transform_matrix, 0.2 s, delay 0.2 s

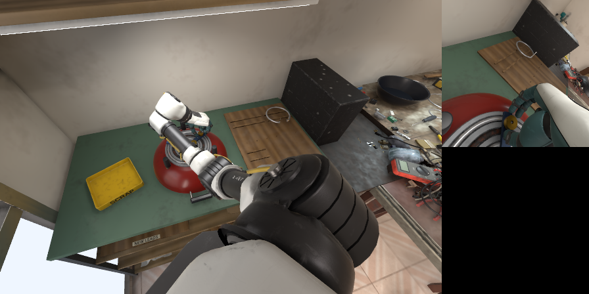R 470 -449 133, 0 0 -100, -40 -92 0, 28, tips 15 25 125, 24 68 125, 6 68 125, -10 40 66, -21 39 59. Base. Head -51 51. Camera 40 -64 732, 40 -49 -78, -78 -63 0
matrix: 0.918 -0.397 -0.004 0.470 -0.397 -0.918 0.003 -0.449 -0.005 -0.001 -1.000 0.133; gripper: 0.028; thumb: 0.015 0.025 0.125; index: 0.024 0.068 0.125; middle: 0.006 0.068 0.125; ring: -0.010 0.040 0.066; little: -0.021 0.039 0.059
base: 0.000 0.000 0.000
head: -0.890 0.888

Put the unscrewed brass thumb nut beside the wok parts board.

matrix: 0.922 -0.388 -0.006 0.470 -0.388 -0.922 0.004 -0.449 -0.007 -0.002 -1.000 0.133; gripper: 0.016; thumb: 0.015 0.030 0.124; index: 0.024 0.061 0.125; middle: 0.006 0.061 0.125; ring: -0.010 0.041 0.065
